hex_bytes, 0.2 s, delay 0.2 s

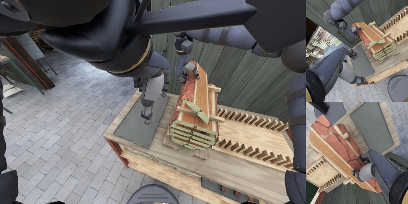R 191 262 407, 80 60 -5, -59 80 8, 17, tips 16 32 124, 21 65 125, 5 64 125, -12 62 121, -26 60 109. L 5 168 163, 0 100 0, -36 0 -93, 73, tips 15 -3 125, 24 -91 125, 6 -90 125, -10 -40 66, -21 -39 59. Base. Head 0 45. Camera 1499, 0 71 71, 100 0 0

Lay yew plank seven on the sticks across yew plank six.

7D391E7DB9668367DCFA78008008008008008008008008008008008008008008008008008008008008003F0800800800800800800800800800800800800800800800800800800800800
